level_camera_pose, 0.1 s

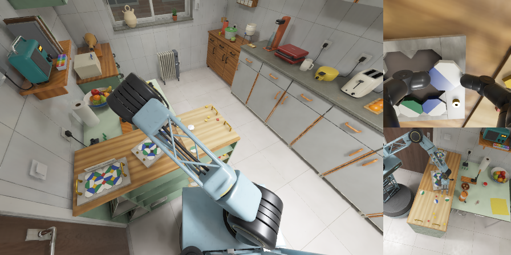R -226 856 641, 0 100 1, 75 -1 66, 43, tips 0 -37 158, 30 108 170, 0 30 160, -30 106 171. Base. Camera 908, 0 79 62, 100 0 0
R444714410500600501575499566043t500500500i500500500m500500500r500500500 B500500500

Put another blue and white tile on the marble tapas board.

R438716407499600500567501574028t500502500m500496499
